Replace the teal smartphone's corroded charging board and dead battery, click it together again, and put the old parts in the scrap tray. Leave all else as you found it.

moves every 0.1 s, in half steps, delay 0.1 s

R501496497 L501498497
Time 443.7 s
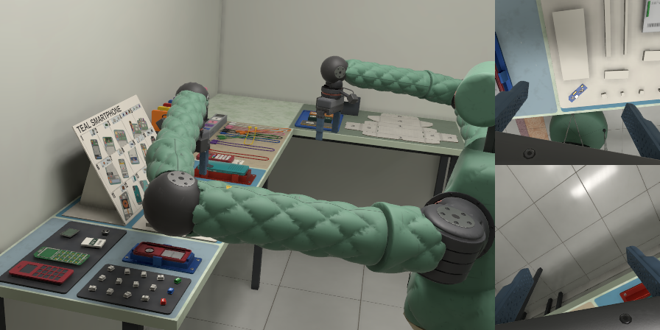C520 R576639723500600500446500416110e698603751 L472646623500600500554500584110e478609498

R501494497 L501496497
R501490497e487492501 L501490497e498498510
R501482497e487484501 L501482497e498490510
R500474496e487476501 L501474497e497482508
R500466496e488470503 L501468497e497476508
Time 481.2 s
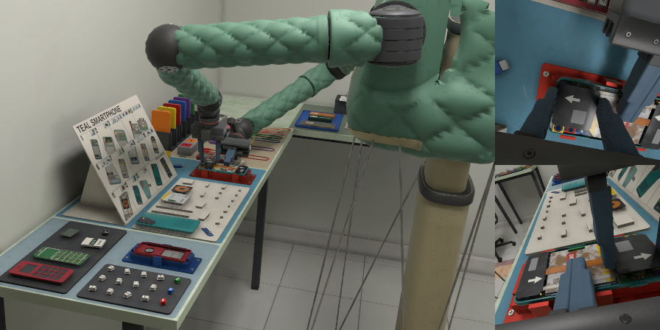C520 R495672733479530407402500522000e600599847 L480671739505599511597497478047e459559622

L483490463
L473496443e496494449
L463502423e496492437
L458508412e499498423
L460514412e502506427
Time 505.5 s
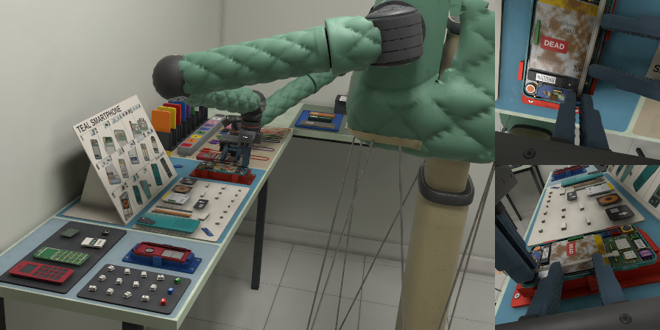C520 R496672738479533408402500522035e602596848 L511672733495600501523500597007e463578625

hold
hold
L499496490
L498492478
L491492455e493490462
L484494432e491486440
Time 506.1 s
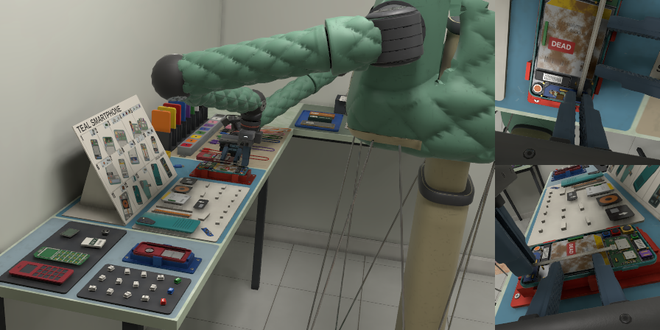C520 R496672738479533408402500522035e602596848 L510671731495600501523500597007e462577623

L480498410e491484417
L478502396e494486402
L478510394e500492398
L479518400500500500500e504494405
L485528425e506502434
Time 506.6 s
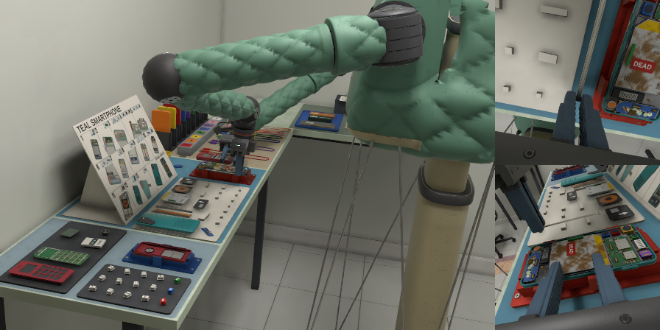C520 R496672738479533408402500522035e602596848 L504673706494600501523500597007e461573600

L490532453
L498528480
L500520494
L499510498
L501502498500500500523
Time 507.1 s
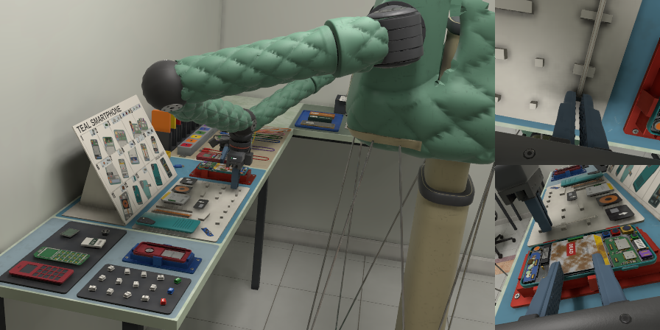C520 R496672738479533408402500522035e602596848 L503680698495600501523500597007e462575590

L501498498
hold
hold
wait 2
L501490498
L502480499501500502500
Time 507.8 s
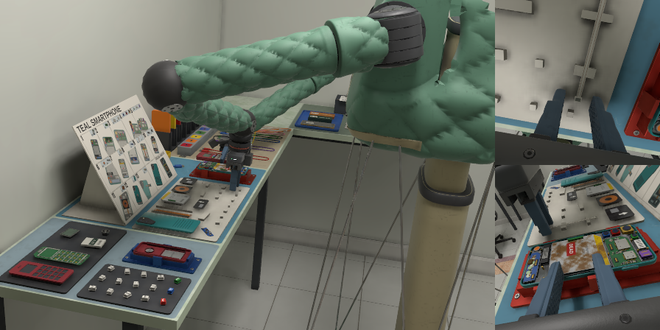C520 R496672738479533408402500522035e602596848 L502680698495600501523500597030e462575590

L503468512501500504500
L508462527502500506500
L513464552503500510500e490486559
L517472574504500513485
L519480586503500516500
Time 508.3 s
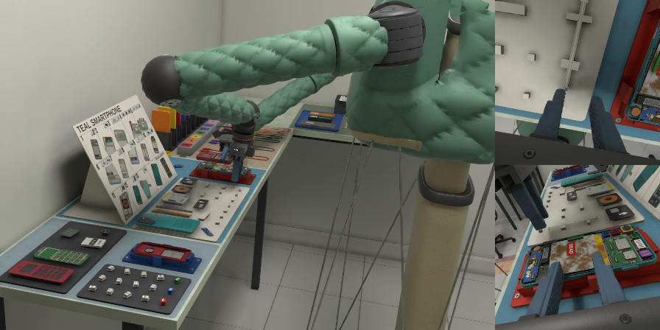C520 R496672738479533408402500522035e602596848 L504672706489599503523500597030e460573601

L521488586503500516500e502512599
L519492574504500513500e505508588
L515496558503500512500
L508502535502500508500
L506506519
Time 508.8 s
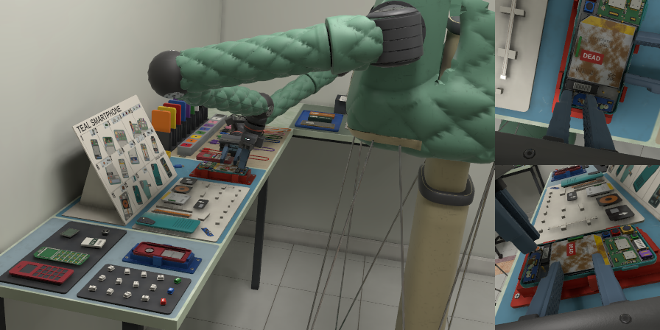C520 R496672738479532408402500522035e602596848 L508670724478597505523500597015e461574618

hold
L502498501
hold
L501498498501500502500
hold
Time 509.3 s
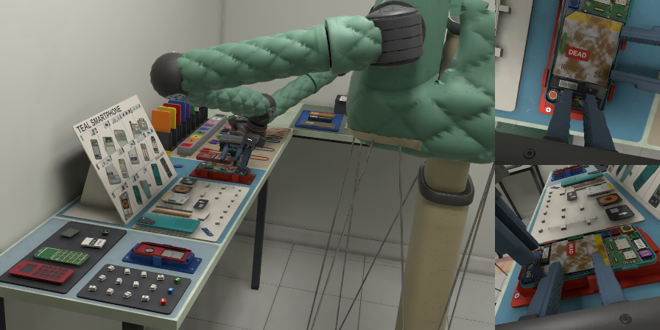C520 R496672738479533408402500522035e602596848 L509671727477597505523500597015e462576622

hold
L501502498
L501508498500502500500
L501510498
L499508498
